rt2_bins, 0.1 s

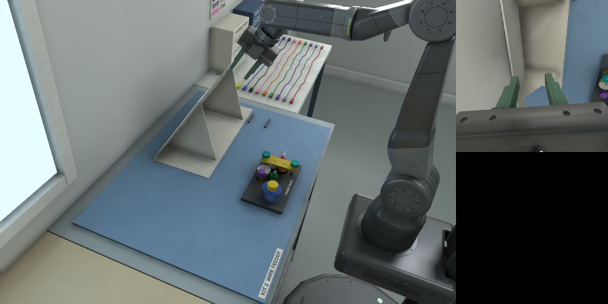R 589 -140 1138, 47 3 -88, -88 -6 -47, 41. Base. Camera 253 843 1688, 26 -72 -64, -92 -39 7

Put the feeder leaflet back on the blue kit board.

0 110 137 121 127 135 136 71 128 128 128
